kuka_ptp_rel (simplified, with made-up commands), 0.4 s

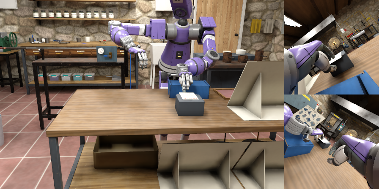R joints 27 96 -13 115 108 -13 -20, 512 -315 173, 37 21 -91, 79 44 42, 13, tips 15 33 124, 21 61 125, 4 61 125, -13 61 122. L joints 85 -3 -75 58 -31 -55 91, 712 -107 84, 71 -4 -71, -70 3 -71, 26, tips 15 -27 124, 24 -67 126, 7 -68 126, -9 -41 66. Torso joints 398. Base. Camera 1886 -407 416, -96 6 -29, 6 100 1

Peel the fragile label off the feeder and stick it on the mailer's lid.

R: PTP_REL {A1 -0.52, A2 -0.17, A3 0.41, A4 -0.02, A5 -0.43, A6 -0.01, A7 0.27}
R: GRIP(12.7)
L: PTP_REL {A1 5.95, A2 -5.93, A3 -7.42, A4 -16.94, A5 2.99, A6 7.35, A7 9.47}
SET_torso({t1 1.0})
